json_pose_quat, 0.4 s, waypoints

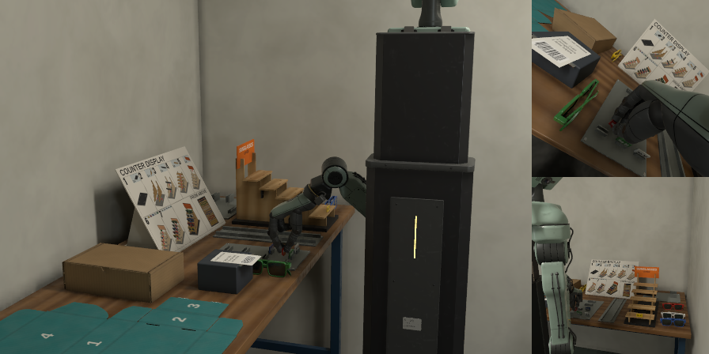R -55 376 53, 0 8 -100, 2 100 8, 0, tips 20 47 148, 30 64 149, 8 63 150, -13 50 69. Base. Camera -1828 -140 656, 93 30 -21, 30 -95 -1
{"arm": {"position": [-0.055, 0.376, 0.053], "rotation": [0.001, -0.009, -0.999, -0.038], "gripper": 0.000, "thumb": [0.020, 0.047, 0.148], "index": [0.030, 0.064, 0.149], "middle": [0.008, 0.063, 0.150], "ring": [-0.013, 0.050, 0.069]}, "base": [0.000, 0.000, 0.000]}

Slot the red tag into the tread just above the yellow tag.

{"arm": {"position": [0.012, 0.406, 0.076], "rotation": [0.000, -0.009, -0.999, -0.038], "thumb": [0.023, 0.070, 0.139], "index": [0.028, 0.053, 0.144], "middle": [0.007, 0.052, 0.144], "ring": [-0.013, 0.051, 0.067]}}
